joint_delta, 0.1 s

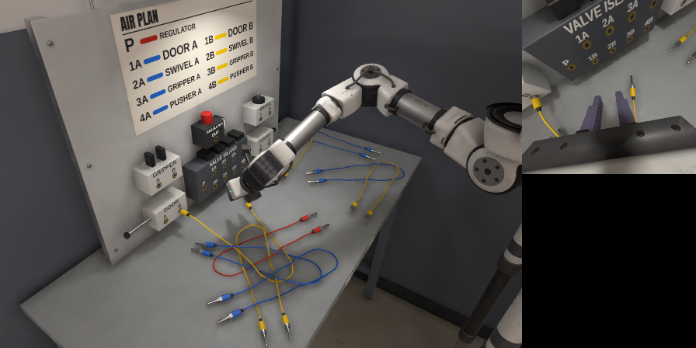R joints 24 100 -109 104 -124 80 110, 820 158 920, 60 -23 -77, -37 -93 0, 25. Torso joints 680. Base. Camera 288 804 1576, 47 -67 -57, -82 -57 0

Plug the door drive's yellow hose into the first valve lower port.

R525483481526491537568500 B500500500
